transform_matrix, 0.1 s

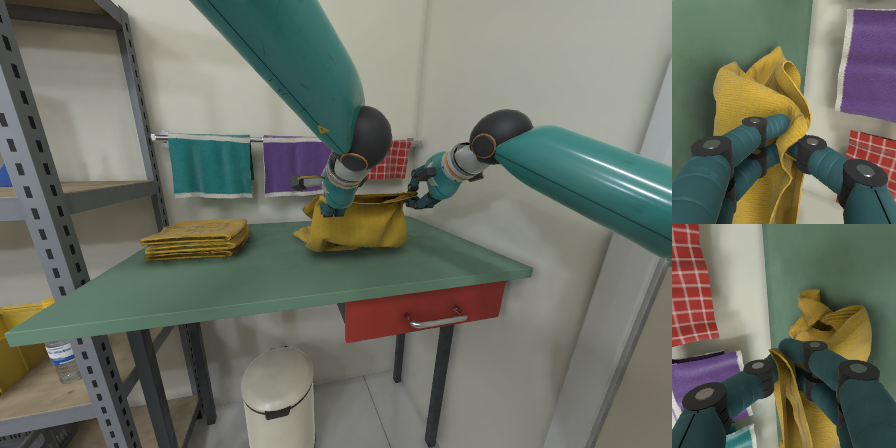R 701 -287 1012, 89 5 -46, -46 -3 -89, 0, tips 0 -5 145, 12 4 147, -12 6 147. L 687 -85 1003, 88 5 -47, 47 3 88, 0, tips 0 7 146, 12 -4 148, -12 -3 148. Base. Head -10 15. Camera 200 -16 1086, 95 -17 -26, -17 -98 0
right matrix: 0.061 -0.459 0.886 0.701 -0.998 -0.034 0.051 -0.287 0.007 -0.888 -0.460 1.012; gripper: 0.000; thumb: 0.000 -0.005 0.145; index: 0.012 0.004 0.147; middle: -0.012 0.006 0.147
left matrix: -0.054 0.472 0.880 0.687 0.999 0.026 0.047 -0.085 0.000 0.881 -0.473 1.003; gripper: 0.000; thumb: 0.000 0.007 0.146; index: 0.012 -0.004 0.148; middle: -0.012 -0.003 0.148
base: 0.000 0.000 0.000
head: -0.174 0.261

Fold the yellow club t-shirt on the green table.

right matrix: 0.061 -0.459 0.886 0.699 -0.998 -0.034 0.051 -0.287 0.007 -0.888 -0.460 1.010; thumb: 0.000 0.018 0.132; index: 0.012 -0.015 0.137; middle: -0.012 -0.013 0.137
left matrix: -0.055 0.472 0.880 0.684 0.999 0.026 0.048 -0.085 -0.001 0.881 -0.472 1.000; thumb: 0.000 -0.017 0.132; index: 0.012 0.017 0.137; middle: -0.012 0.016 0.137
head: -0.174 0.260
